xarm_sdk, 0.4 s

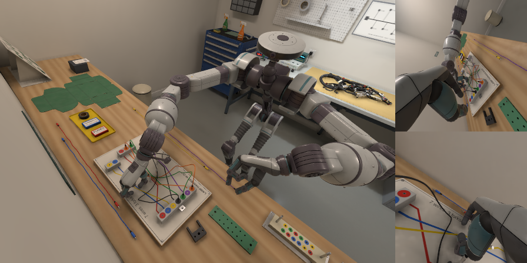R 1041 -70 23, 1 0 -100, 100 1 1, 11, tips 24 37 133, 27 83 135, 9 54 92. L 826 260 224, 60 -10 -79, -1 99 -13, 10, tips 22 -36 153, 23 -79 155, 8 -54 93. Base. Camera 1207 352 777, -59 -45 -67, -68 72 11
right.set_servo_cartesian([1041.1, -70.0, 22.6, 179.2, -0.2, 90.5])
right.set_gripper_position(78)
right.move_thumb(23.6, 37.0, 133.4)
right.move_index(26.5, 82.8, 135.3)
right.move_middle(8.8, 53.9, 91.6)
left.set_servo_cartesian([826.0, 259.9, 223.6, -170.9, 36.4, -174.0])
left.set_gripper_position(73)
left.move_thumb(21.5, -36.3, 152.9)
left.move_index(23.5, -79.3, 155.3)
left.move_middle(8.4, -54.4, 93.1)
base.move(0.0, 0.0, 0.0)

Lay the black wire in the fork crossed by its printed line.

right.set_servo_cartesian([1037.4, -67.4, 23.2, 178.0, 0.2, 90.3])
right.set_gripper_position(184)
right.move_thumb(24.6, 23.0, 133.4)
right.move_index(25.2, 83.8, 135.4)
right.move_middle(8.8, 54.0, 92.8)
left.set_servo_cartesian([824.2, 260.4, 225.1, -170.8, 36.5, -174.0])
left.set_gripper_position(75)
left.move_thumb(21.4, -35.9, 152.7)
left.move_index(23.4, -79.2, 155.3)
left.move_middle(8.3, -54.3, 92.2)
base.move(-0.3, 0.0, 0.0)
